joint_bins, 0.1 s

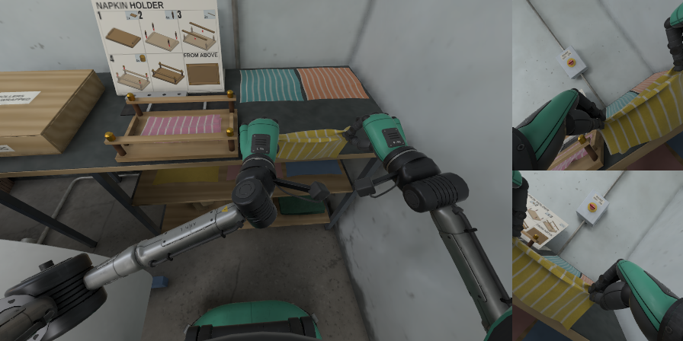R joints -13 28 10 134 18 -30 13, 504 -265 126, 71 8 -70, 70 9 71, 0, tips 16 39 125, 25 46 124, 4 47 126, -10 43 56, -22 42 51. L joints 38 18 -66 118 -38 -73 67, 500 -62 127, 70 -11 -70, -70 8 -71, 0, tips 13 -41 126, 23 -52 126, 3 -52 126, -10 -43 56, -22 -42 51. Torso joints 225. Base. Head -4 44. Camera 144 -6 468, 61 -5 -79, -7 -100 1

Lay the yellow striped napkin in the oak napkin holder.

127 127 126 124 127 133 127 0 128 128 128 128 128 128 128 128 128 128 128 128 128 128 128 127 129 127 125 125 131 132 0 128 128 128 128 128 128 128 128 128 128 128 128 128 128 128 127 128 128 128 128 128
